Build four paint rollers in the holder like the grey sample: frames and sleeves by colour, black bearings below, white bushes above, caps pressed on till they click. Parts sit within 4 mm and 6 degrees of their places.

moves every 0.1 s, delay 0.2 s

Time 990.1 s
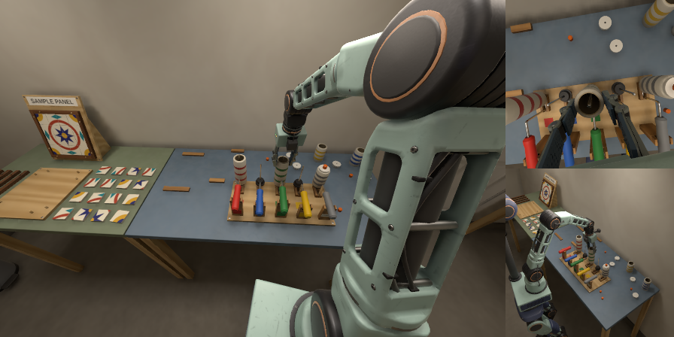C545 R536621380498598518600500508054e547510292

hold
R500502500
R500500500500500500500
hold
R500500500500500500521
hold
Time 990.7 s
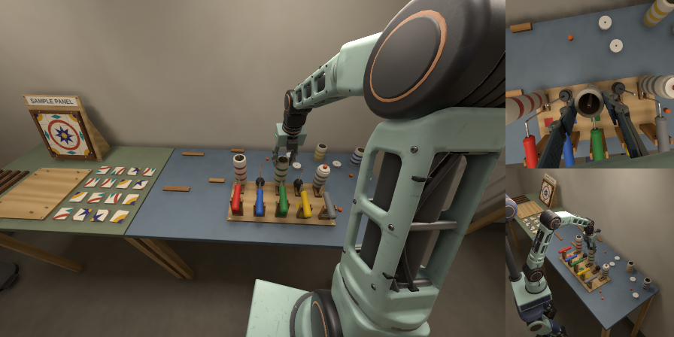C545 R536621380498598517600500508054e547510291

hold
hold
R500497500
R500487500
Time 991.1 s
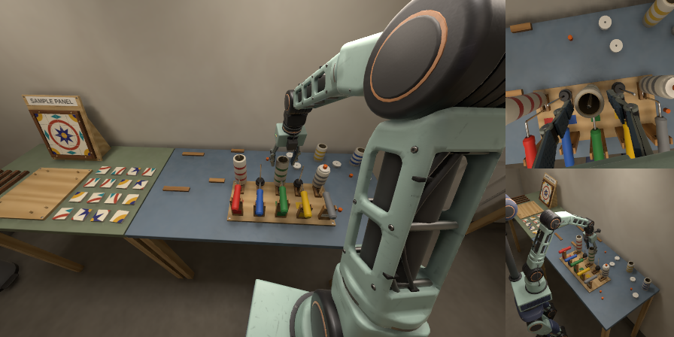C545 R536621380498598517600500508075e547510291

R501477502
R504474507501501500500
R509477515502502500500
R517483525503503500500
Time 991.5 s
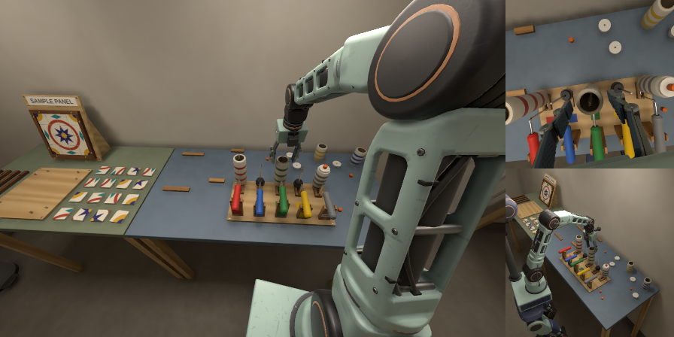C545 R536616381498598518600500508075e547509289

R524492533504504500500
R529502539504505499500e512514524
R533509541505505499504e514516527
R536514540506505500500e513517525
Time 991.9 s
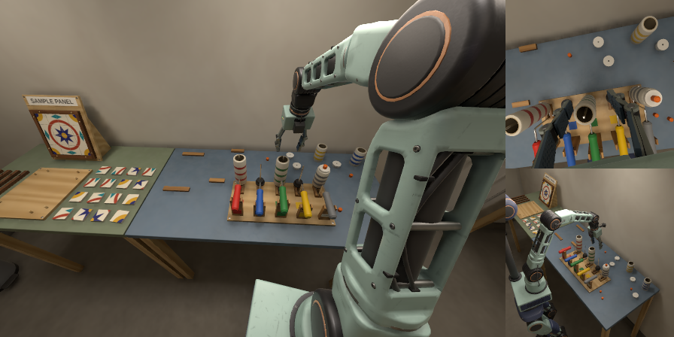C545 R542608391499598522600500504075e548511293

R538515537506505500508
R538516535506506499500
R541516533507506499500
R543517532507506499500
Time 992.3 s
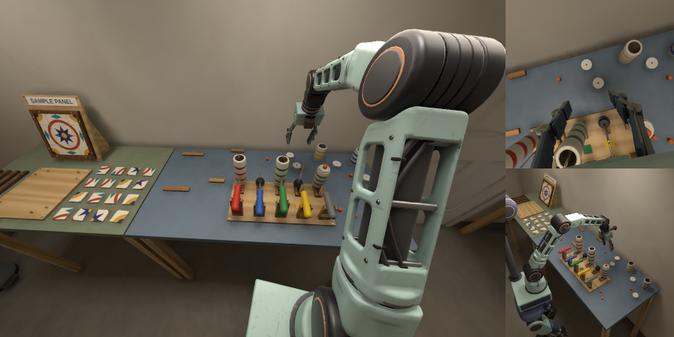C545 R557613408501596528600500496083e554519305

R545517530507506499500
R545518527506505499500
R546518525506505499503
R543519521506505500500
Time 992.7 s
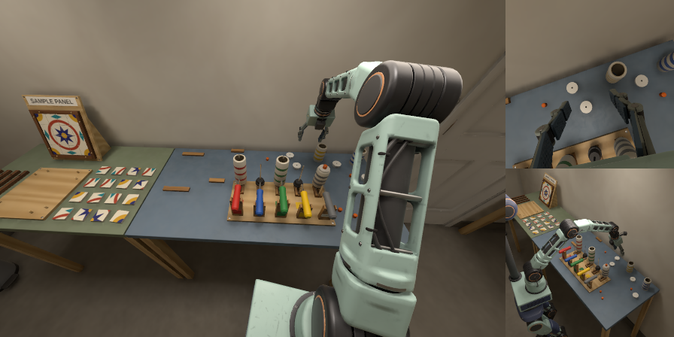C545 R575621422505593536599500487083e560528314

R539519517505504500500
R529516511504503499500
R515511506503502499500
R506505502
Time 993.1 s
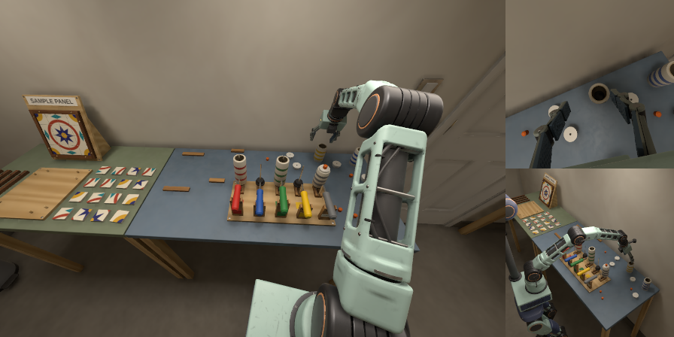C545 R594629432508590542598501480086e569539321

hold
R500501500
hold
R499500500
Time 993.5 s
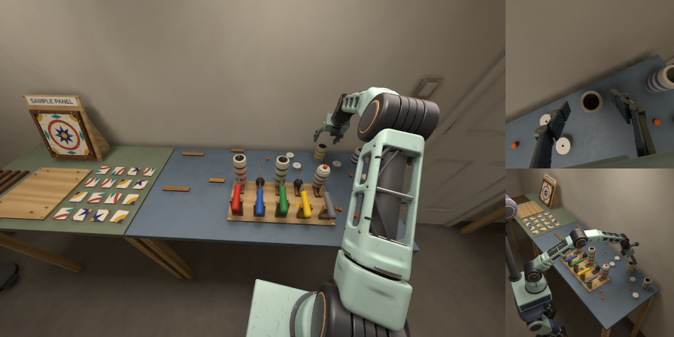C545 R599632434509589544598501479086e571541322

hold
R499504500500500500495
R499512500
R499520500500500500491
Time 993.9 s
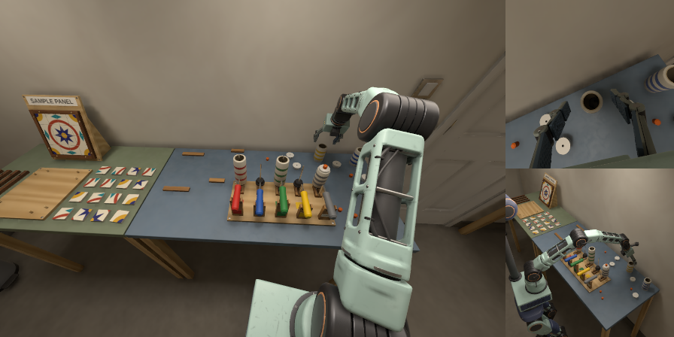C545 R599632434509589544598500479086e571541322

R500524500
R500521501
R500518500
R500512500
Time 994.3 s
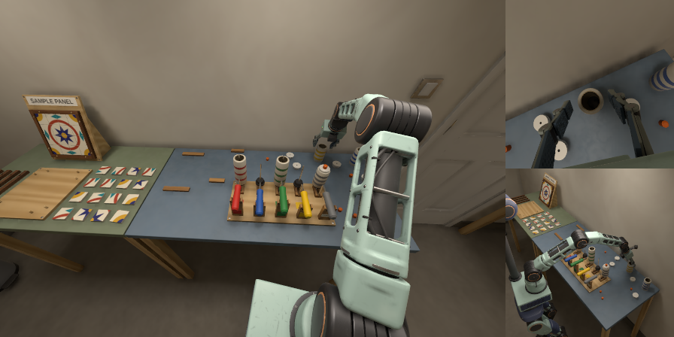C545 R598641434509589544598500479076e571544324

hold
R500501500500500500497
R500500500500500500490
hold
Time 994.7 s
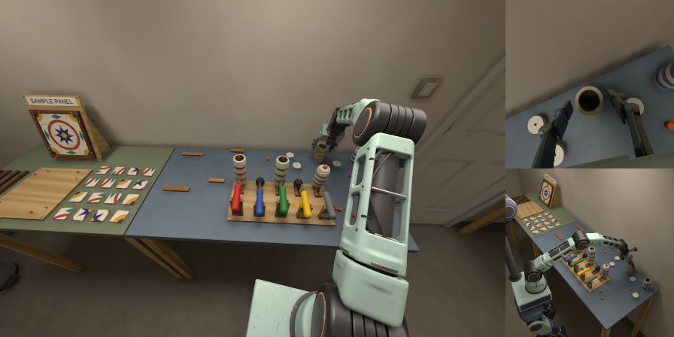C545 R598645434509589544598500479076e572546325

hold
hold
R500500500500500500483
hold
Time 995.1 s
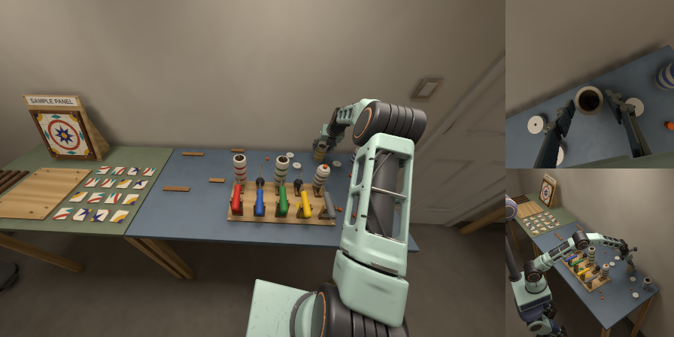C545 R598645434509589544598500479066e572546325

hold
hold
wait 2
R499488499500499500500
R497475496500498500500
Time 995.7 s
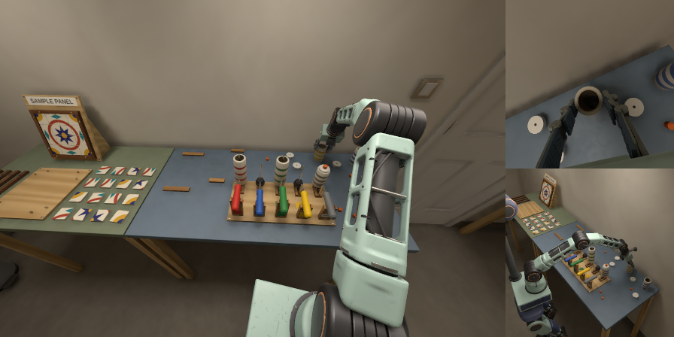C545 R598645434509589544598500479052e572546325

R493464490500495500500
R489460485500492500500
R485460478499488501500
R480462473499485501500
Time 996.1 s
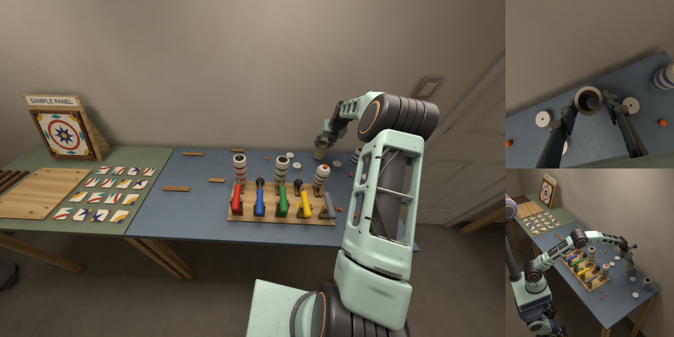C545 R597638432508589545598500481052e571540321

R478467470500483500500
R477471469499482500500
R477474468499482501500
R477477468499482501500
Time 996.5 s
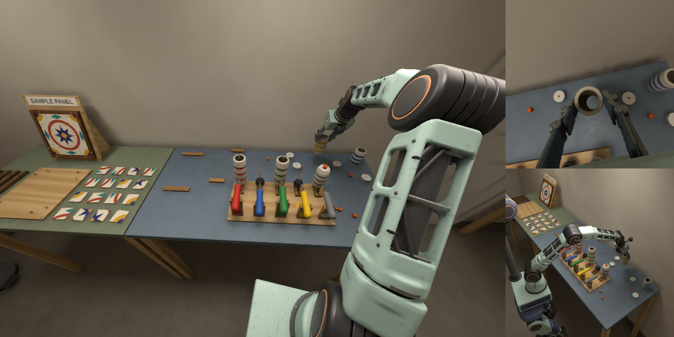C545 R589619421498589546600500503052e573526308

R476479467499482501500
R476480468499482500500
R476481468500482500500
R476481467500482501500
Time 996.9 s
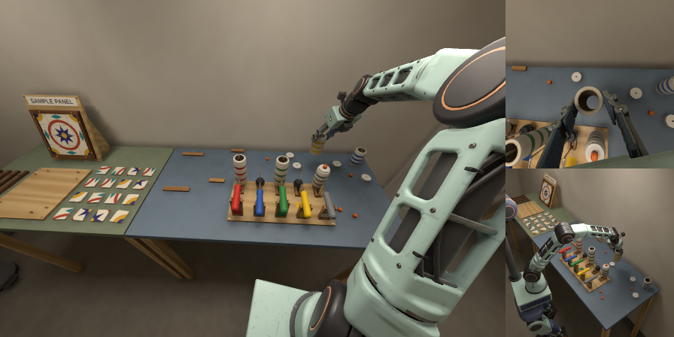C545 R580610408488589544596500526052e574517294

R476483467499482501500
R477487468499482501500
R479494472499483501500
R482502476499486500500
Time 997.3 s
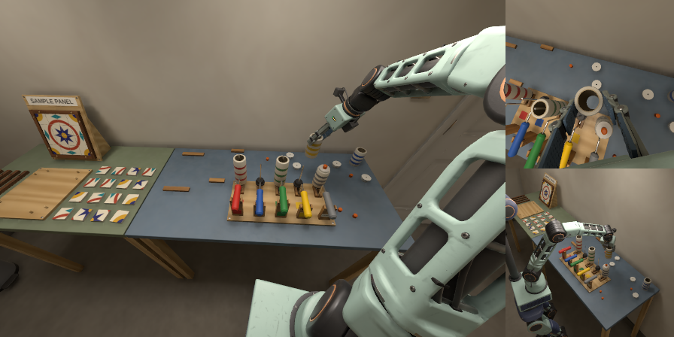C545 R569601392476589539585500553052e572510283

R487511481499489500500
R491518487500493501500
R495529493500496501500
R498539497
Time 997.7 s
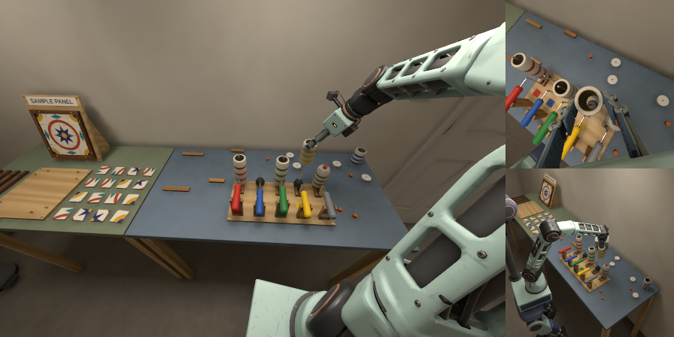C545 R561601381468589533571500570052e571508277

R500543499
R501541500
R500530500
R500518500
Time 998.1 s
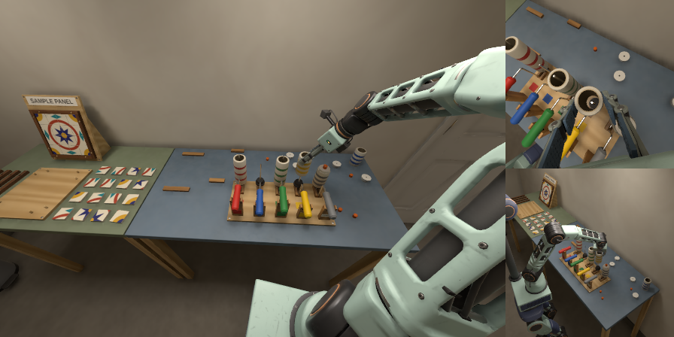C545 R560616379466589531569501572052e576511281

R500508499
hold
R500500500
hold
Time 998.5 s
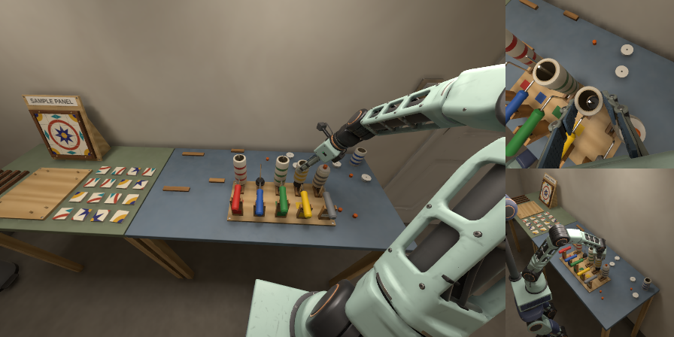C545 R560626379466589532569500572052e579514285

R500501500
R501505500500499500500
R501511500
R501513500
R500512500
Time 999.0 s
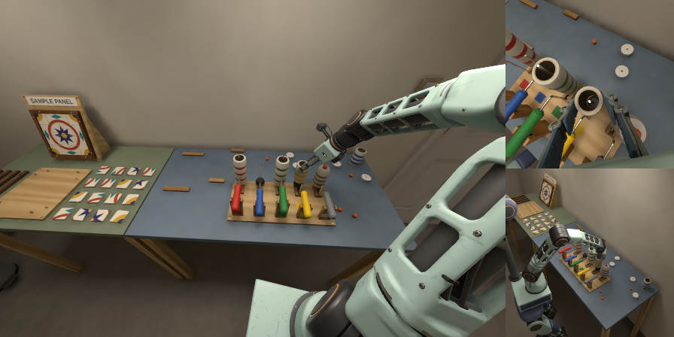C545 R560627379467589531569500573052e580514285

R499511499
R499510499
R500506500
hold
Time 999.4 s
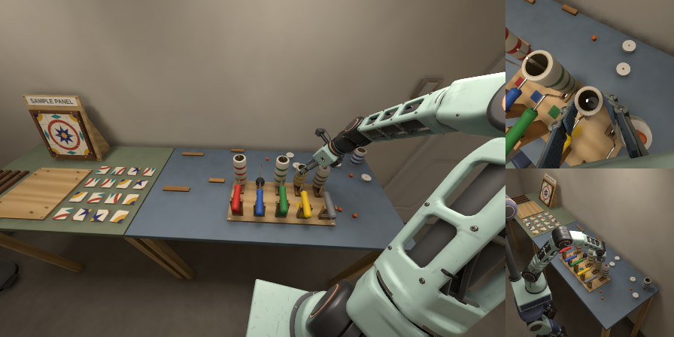C545 R560632379466589531568500573052e582517287

hold
R500502500
R500500500
hold
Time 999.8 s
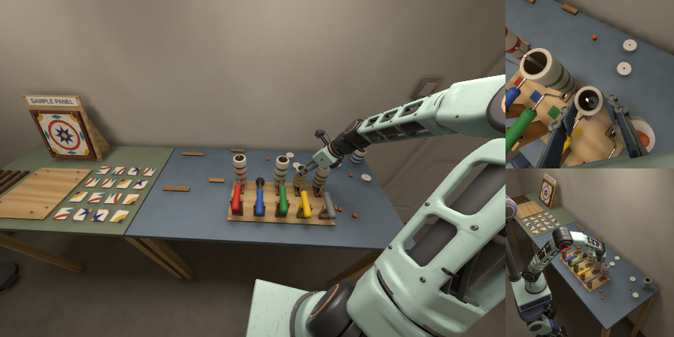C545 R560633379466589532568500573052e582517288

R500500500500500500522
hold
hold
hold
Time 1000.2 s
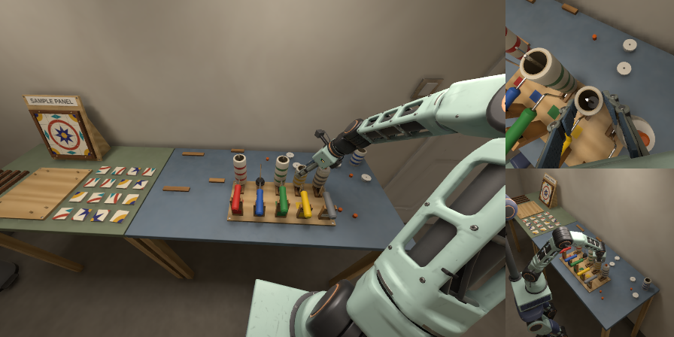C545 R560633379466589531568500573060e582517287

R500498501
R502487501
R505476501500502500500
R513471502501505500500
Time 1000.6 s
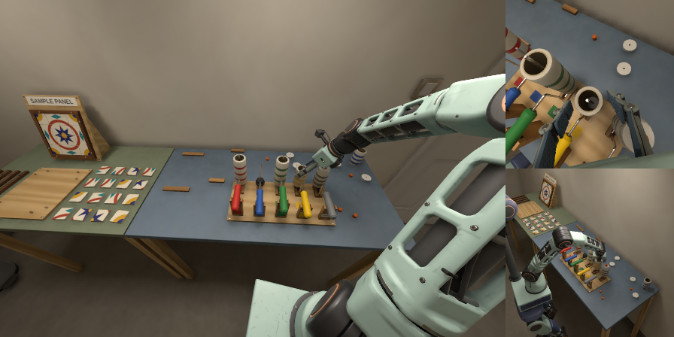C545 R560632379466589531568500573074e582517287

R522471504501508500500
R531476508501512500500
R539482510501516500500
R544489513502518501500
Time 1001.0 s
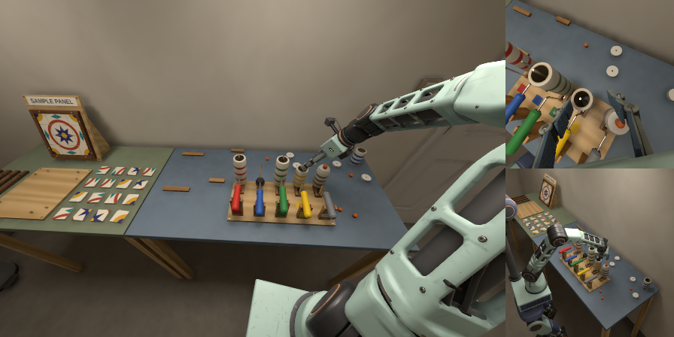C545 R567620381469588536575499566074e578513282

R546494514502519501503
R545499516502519500500
R543502517502519499505
R544505519502519500500
